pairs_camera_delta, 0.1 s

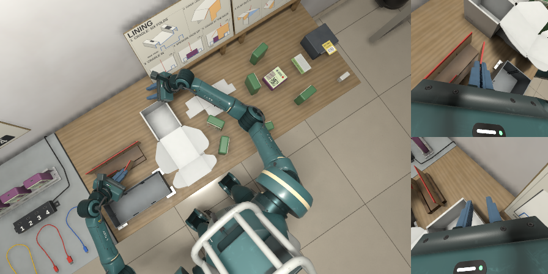R -235 -184 1142, -75 15 64, -7 -99 15, 29. L -333 145 1102, 32 -48 82, 88 46 -7, 2. Base. Camera 1267, 0 -14 -99

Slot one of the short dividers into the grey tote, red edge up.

R: position x=+0 y=+0 z=+0 | L: position x=-1 y=+16 z=-9 rotation rx=+0.0 ry=-1.3 rz=-8.9 grip=-2
